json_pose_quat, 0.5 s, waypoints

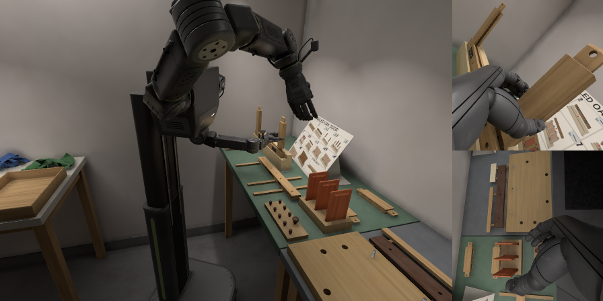R 491 -70 482, 44 65 -62, 17 -74 -65, 63, tips 13 1 104, 18 77 106, 3 77 106, -10 77 102, -23 78 90. L 379 460 186, 93 37 -5, 37 -93 -3, 38, tips 13 -14 104, 18 -64 105, 4 -65 105, -10 -66 102, -22 -61 92. Base. Camera 442 -828 640, -26 88 -39, 96 28 0
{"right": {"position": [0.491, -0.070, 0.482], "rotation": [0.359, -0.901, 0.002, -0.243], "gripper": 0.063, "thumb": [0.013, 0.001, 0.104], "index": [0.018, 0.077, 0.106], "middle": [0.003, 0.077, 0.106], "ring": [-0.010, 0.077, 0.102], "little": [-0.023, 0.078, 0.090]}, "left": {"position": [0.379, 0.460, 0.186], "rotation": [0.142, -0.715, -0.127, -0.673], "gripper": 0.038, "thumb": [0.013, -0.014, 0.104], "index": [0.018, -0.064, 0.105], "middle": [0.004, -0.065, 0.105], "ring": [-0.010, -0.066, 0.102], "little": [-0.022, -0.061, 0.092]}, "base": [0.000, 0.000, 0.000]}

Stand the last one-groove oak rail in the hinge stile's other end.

{"right": {"position": [0.490, -0.070, 0.482], "middle": [0.003, 0.078, 0.106], "ring": [-0.010, 0.078, 0.102], "little": [-0.023, 0.077, 0.091]}, "left": {"position": [0.379, 0.460, 0.172], "rotation": [0.142, -0.715, -0.127, -0.672], "gripper": 0.023, "thumb": [0.014, -0.048, 0.092], "index": [0.017, -0.047, 0.101], "middle": [0.004, -0.055, 0.102], "ring": [-0.010, -0.060, 0.101], "little": [-0.023, -0.061, 0.092]}}
